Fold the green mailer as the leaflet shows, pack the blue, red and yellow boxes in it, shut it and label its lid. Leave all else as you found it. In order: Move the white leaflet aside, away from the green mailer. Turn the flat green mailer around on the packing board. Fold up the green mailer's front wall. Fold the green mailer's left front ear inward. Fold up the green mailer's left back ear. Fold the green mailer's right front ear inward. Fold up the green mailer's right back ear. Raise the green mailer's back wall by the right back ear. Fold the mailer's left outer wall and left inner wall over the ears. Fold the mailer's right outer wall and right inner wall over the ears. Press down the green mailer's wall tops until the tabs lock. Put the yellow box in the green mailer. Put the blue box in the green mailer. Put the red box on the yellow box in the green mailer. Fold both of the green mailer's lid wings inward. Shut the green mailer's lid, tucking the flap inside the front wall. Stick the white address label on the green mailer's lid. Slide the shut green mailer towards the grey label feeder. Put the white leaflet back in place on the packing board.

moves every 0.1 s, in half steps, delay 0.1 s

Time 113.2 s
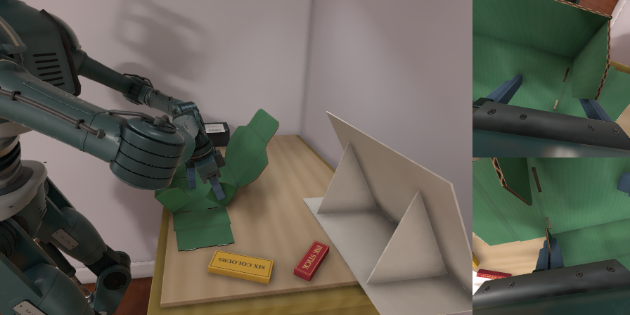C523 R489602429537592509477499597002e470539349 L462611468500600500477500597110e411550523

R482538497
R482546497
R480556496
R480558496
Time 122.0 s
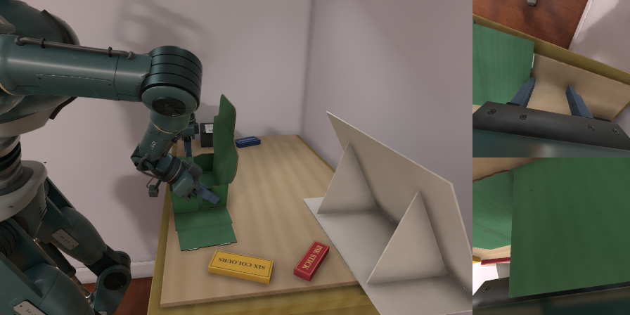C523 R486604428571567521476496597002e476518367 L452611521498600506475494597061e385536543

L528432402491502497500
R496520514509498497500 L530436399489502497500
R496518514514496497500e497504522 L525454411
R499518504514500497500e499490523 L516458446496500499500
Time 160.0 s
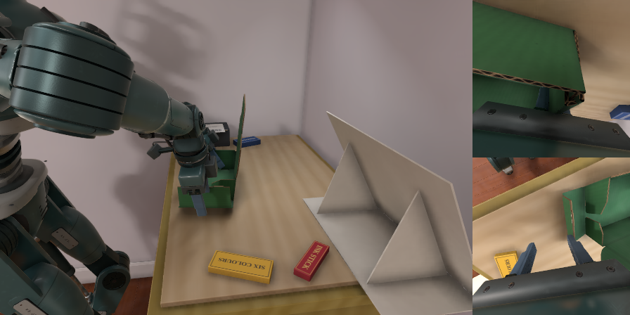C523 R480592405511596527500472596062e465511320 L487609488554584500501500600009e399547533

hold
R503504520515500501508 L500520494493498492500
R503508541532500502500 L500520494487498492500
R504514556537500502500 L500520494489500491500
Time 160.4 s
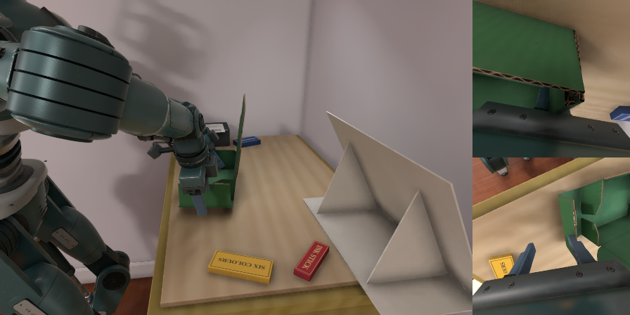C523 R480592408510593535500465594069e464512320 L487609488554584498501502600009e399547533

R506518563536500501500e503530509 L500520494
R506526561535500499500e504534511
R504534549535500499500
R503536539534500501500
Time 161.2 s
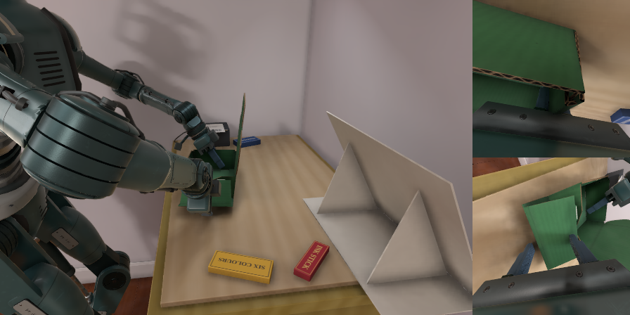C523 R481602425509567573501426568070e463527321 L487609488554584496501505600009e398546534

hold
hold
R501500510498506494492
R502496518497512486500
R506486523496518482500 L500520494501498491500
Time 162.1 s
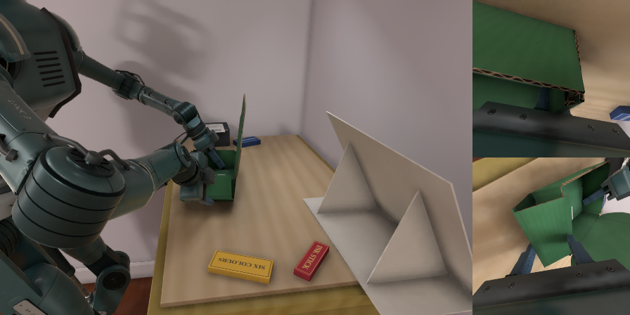C523 R483597431531568567500430571062e458541322 L487609488554584499501501600009e399547533

R516486535478516480500 L500520494499500492500
R516490535477516480500e529510573
R516494530477514482500e549466583
R513498525477508487500e553442575
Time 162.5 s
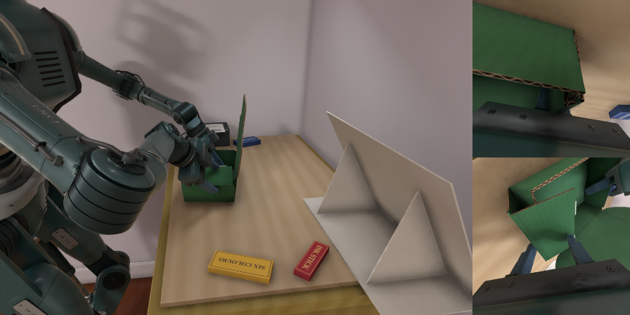C523 R485593438550571550501442581062e463545336 L487609488554584500500500600009e399547533

R511500520477502495500e534458563
R506502513485500499500
hold
hold
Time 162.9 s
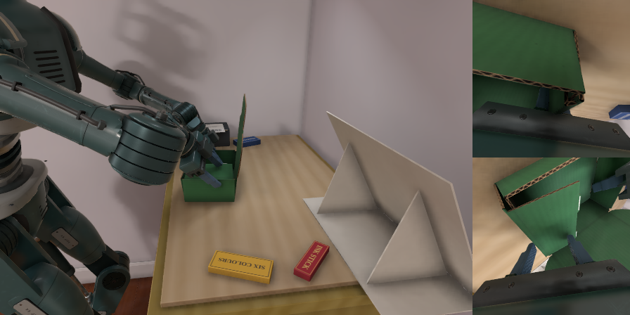C523 R487592443555574538501454589062e470537349 L487609488554584500500500600009e399547533

hold
R503504497498498501468
R504506494496498501500
R504508492496498499500
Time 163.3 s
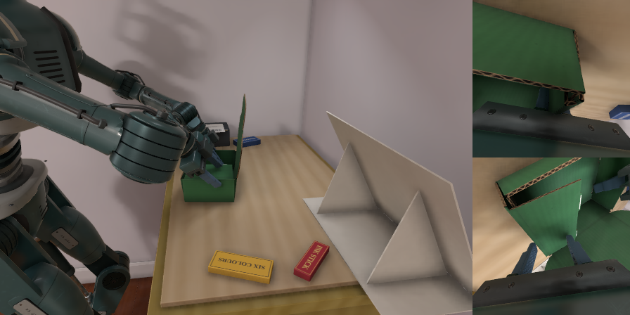C523 R487593442555575537501455589054e470537348 L487609488554584500500500600009e399547533

R504508494494498500500
R504508499483498499500
R502510506470498499500
R503514508464500499500
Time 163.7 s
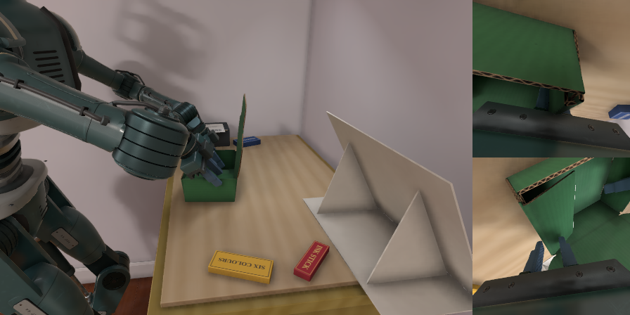C523 R487594440555578530500464593030e471536350 L487609488554584501500500600009e399547533

R502518506462500500500
R502524506465498501500
R501530504467498503500
R501534502467500503500
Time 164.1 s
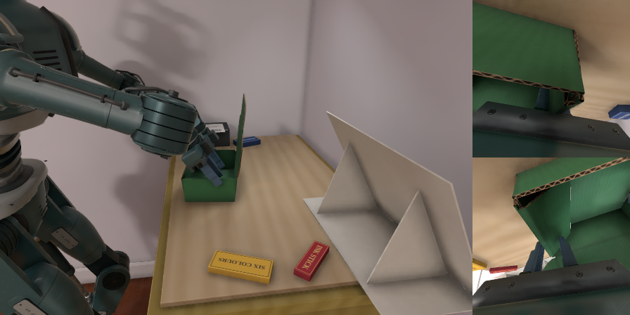C523 R487596441555583508500491600030e473533363 L487609488554584501500500600009e399547532

R500534500467500503500
R500530494469498502500
R500528494471498501500
R501520496481500500500
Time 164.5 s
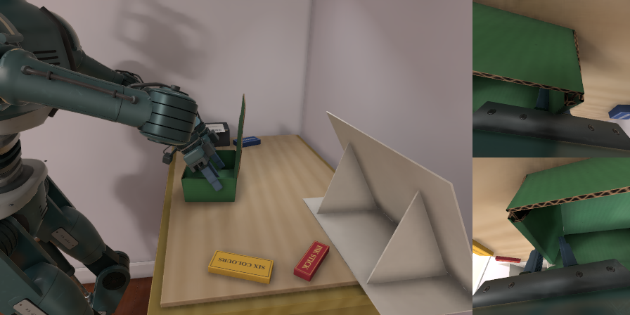C523 R487601440555582488499515599030e472533374 L487609488554584500500500600009e399547532

hold
R501512502499500503500
hold
hold
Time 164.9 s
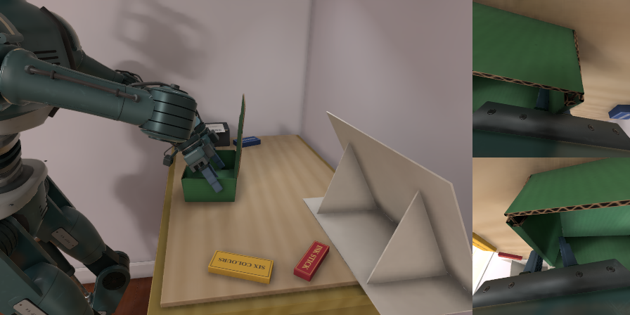C523 R487602439555582483500520598030e471533378 L487609488554584500500500600009e399547532

R501510502500500500490 L500518494
R501510502501500502490 L499518496
R500512500511500501490 L499516498
R499512503520500502490 L499516498
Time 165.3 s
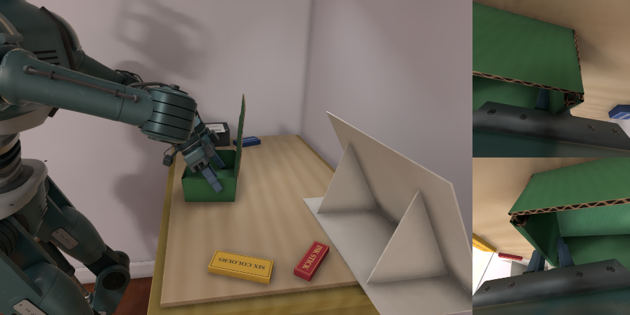C523 R488601438555582485500518598021e471533377 L487609488554584500500500600009e399547533

R499514503524500502500
R499514504524500502497
R499510504515500501500
hold
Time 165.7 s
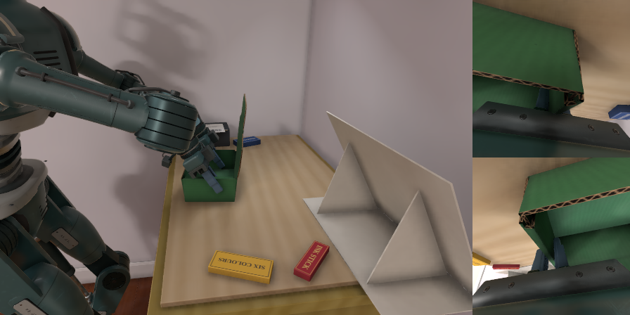C523 R487602439555584500499500600012e472534368 L487609489554584500500500600009e399547533

hold
hold
hold
R501502502 L501502502500500500500
hold
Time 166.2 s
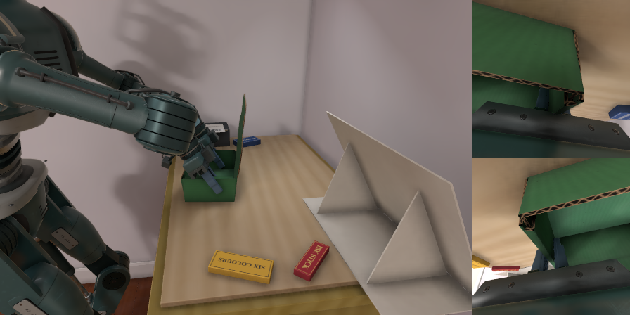C523 R487602439555584501499499600012e472534367 L487609489553585500500500600009e398547533

L502502499499500496497
hold
hold
R502500499 L501506496502500493500
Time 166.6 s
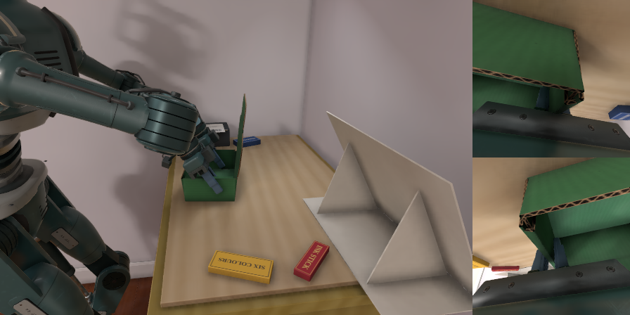C523 R487603439555584501499499600012e472534367 L487609489553585500500500600009e399547533

R502498499498500501500 L500512494501502489500
R502500499 L500514494499502492500
L501518496500502494500
hold
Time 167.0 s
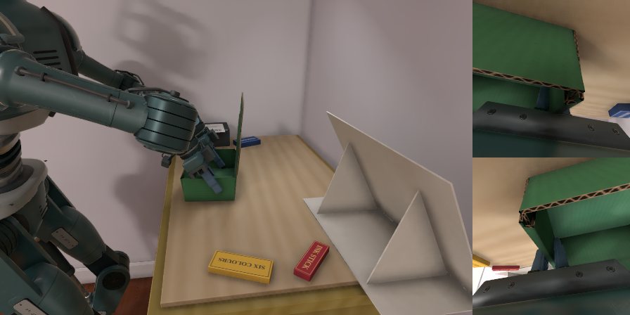C523 R487602439555584501499500600012e472534367 L487608489555583500500500600008e398547533

hold
R502510499
R501520497
R501526497
R501526497499500498500
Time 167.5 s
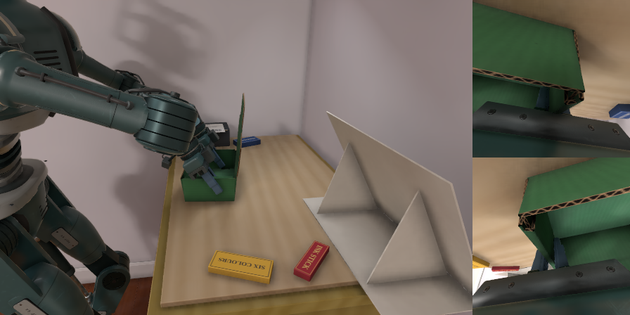C523 R487603439555584501499499600012e472535367 L487608489554584500501500600008e398547533

R501518497 L499514496
hold
hold
R499508498498500501495
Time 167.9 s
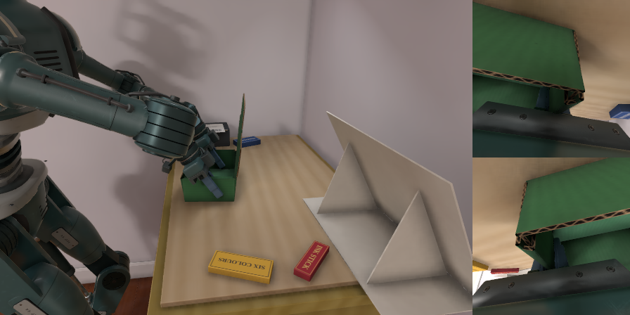C523 R488606439556583501499499600012e472536367 L487608489554584500501500600008e399547533

hold
hold
R501508497
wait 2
R500508500498500501500
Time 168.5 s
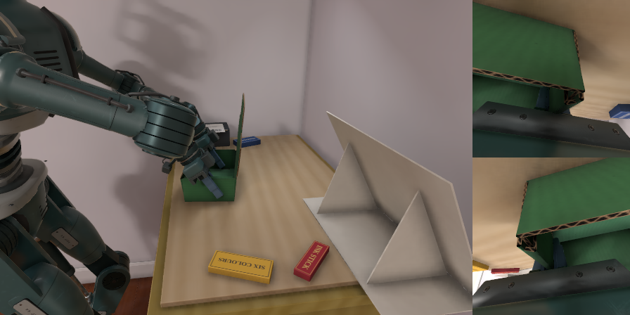C523 R488606438556583501499499600009e472536367 L487608489554584500501500600008e398547533

hold
R499510498
R499518498
R499528498499500498500
R499530498
L501514496
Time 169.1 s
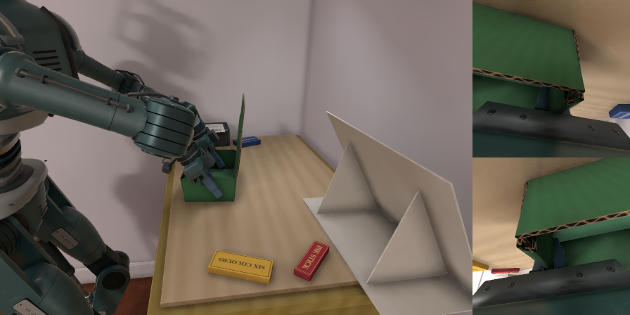C523 R488606438556583501499499600009e472536368 L487608489554584500500500600008e399547533

hold
hold
R499530498498500494505
R499534498
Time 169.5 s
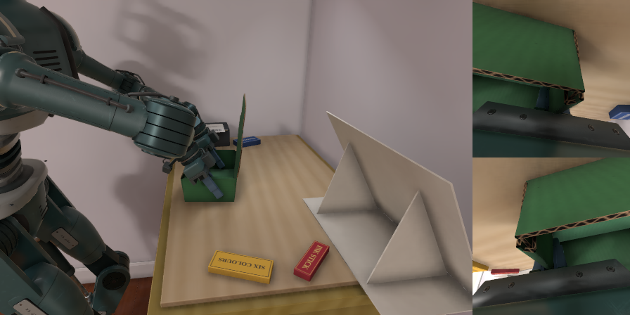C523 R488606438556583501499499600009e472536368 L487609489553585500500500600008e399547533

R501532497
R503528497
R503528495
hold
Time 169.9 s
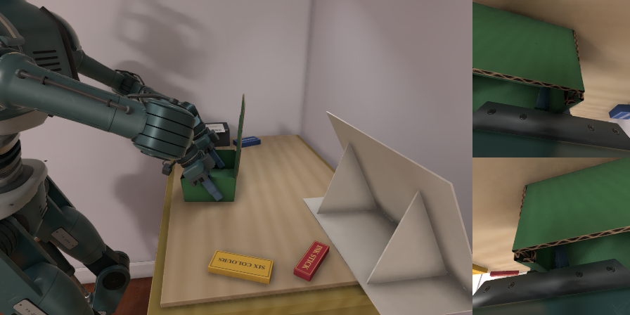C523 R487608439555583502499499600014e471537368 L487608489554584500501500600008e399547533

hold
R503530495 L501508497
R503534495 L503502497
R503538495
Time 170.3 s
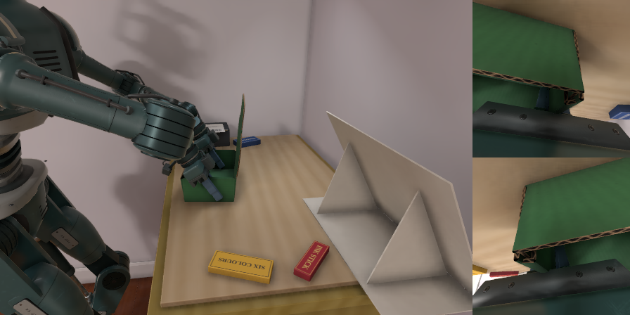C523 R487608439555584502499499600014e471537368 L487609489553585500500500600008e399547533

R504540492
R504540492
R504540492 L505502496
hold
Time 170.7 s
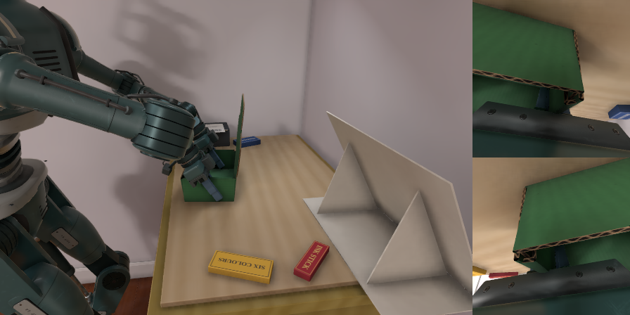C523 R487608439554584502498498600014e471537367 L486608489553585500500500600008e399547533

hold
L506516498500502487503
R504538492 L506530500
R504528494 L505538503
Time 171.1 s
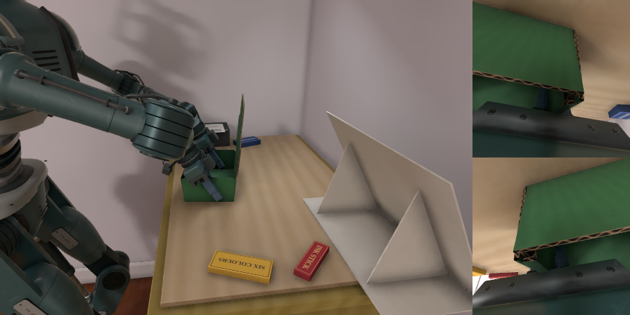C523 R487608439554584502498498600014e471537367 L487609488555584500500500600011e398547533

R504516494 L501542504
R503506497 L501544504
R503496501
R503496501
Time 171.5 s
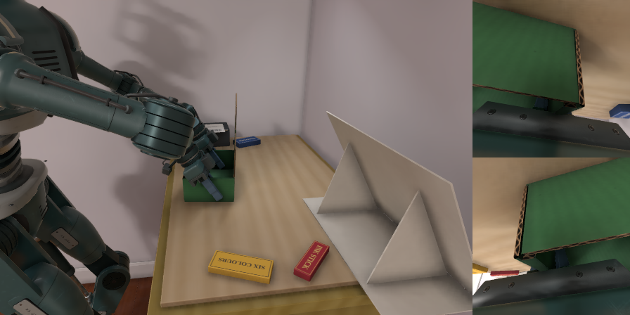C523 R487607439555583501499500600014e471537368 L487609488556583500501500600012e398548533

hold
hold
hold
hold
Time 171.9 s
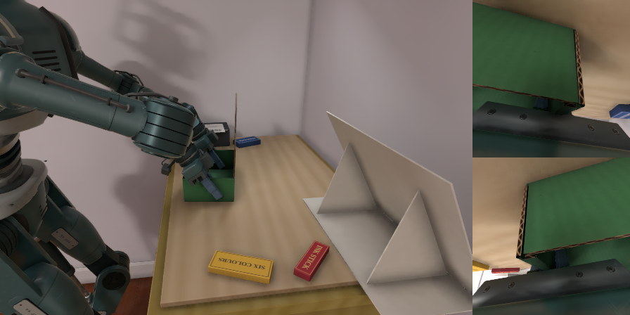C523 R487607438558582500499500600014e472536368 L487609488556583500501500600012e398547533

R503504503
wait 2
R504522501 L503530503
R504536499 L503518501
R504542494 L502506499
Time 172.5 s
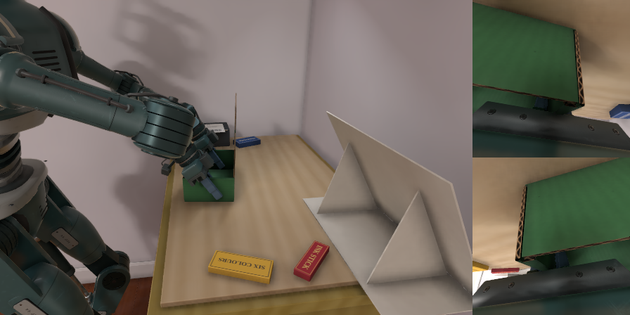C523 R487607439558582501499500600014e471537369 L487609488555583500501500600012e398547533

R506546494 L503498497
R506544492 L503498497
R508542491 L503500497
hold
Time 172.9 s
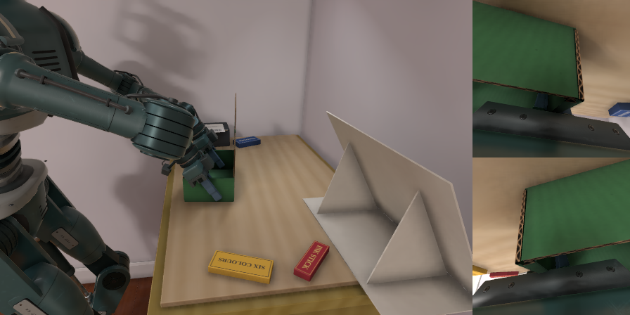C523 R487608439555584502499498600014e471537368 L487608488557582500501499600012e397548533

hold
R510540492497502491526 L503502497499500498528
hold
hold
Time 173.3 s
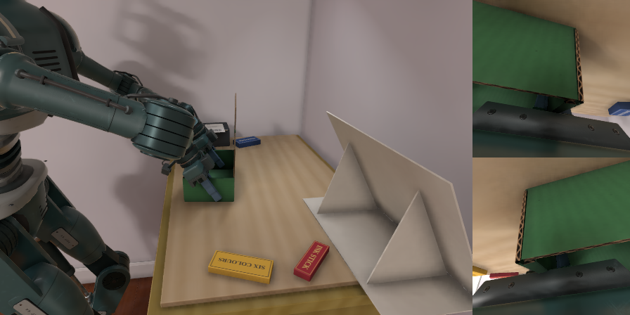C523 R487608439554584502499498600020e471537368 L487607488558582500500499600012e397548533

hold
hold
hold
R508534491496502493500 L501500502499500503500
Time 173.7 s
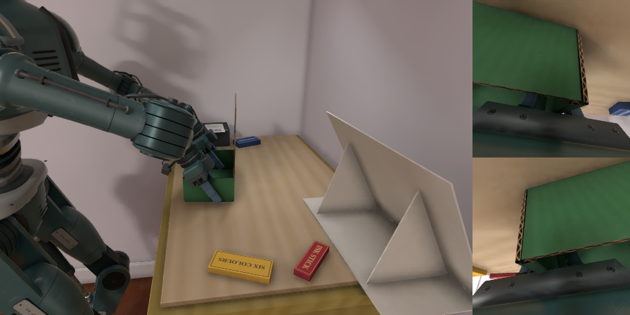C523 R486608439554584502499498600040e471537368 L487607488558581500501499600040e397548533

R500506494496502501500 L491482503500500513500
R491472497495502510500 L482460504499498523500
R484436501499500515500 L478446503499498528500
R477420501501500521500 L476440504499498528500e522460509
